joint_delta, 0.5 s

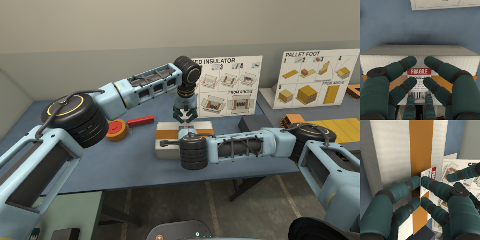R joints 61 33 -87 130 19 -99 92, 437 -64 939, 68 -3 -73, 73 -4 69, 0, tips 19 -5 131, 19 7 130, -19 6 131, -19 -6 131. L joints 85 -5 -86 57 82 -90 147, 519 -70 960, 2 0 -100, -8 -100 0, 10, tips 19 14 131, 19 -13 131, -19 -13 131, -19 13 131. Torso joints 714. Base. Head -6 50. Camera 131 -9 1410, 64 -7 -77, -10 -99 0

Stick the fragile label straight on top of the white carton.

R500492504496508486503500t500506498i500491496m500490495r500511495 L467511486526482521517500t500501500i500500500m500500500r500501500 B500500500
